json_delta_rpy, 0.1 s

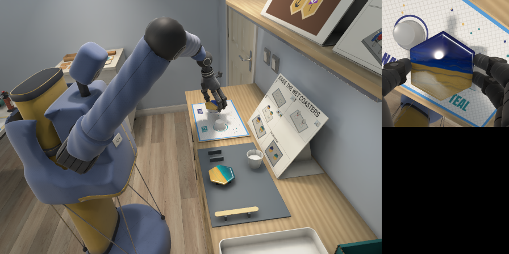R 620 215 100, 16 12 -98, 59 -81 0, 91, tips 0 -62 177, 15 51 178, -15 52 178. Base. Camera 575 -976 746, -7 83 -55, 100 2 -8

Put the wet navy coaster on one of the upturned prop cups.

{"arm": {"position": {"x": 0.8, "y": 4.4, "z": 0.3}, "grip": 0.50}}
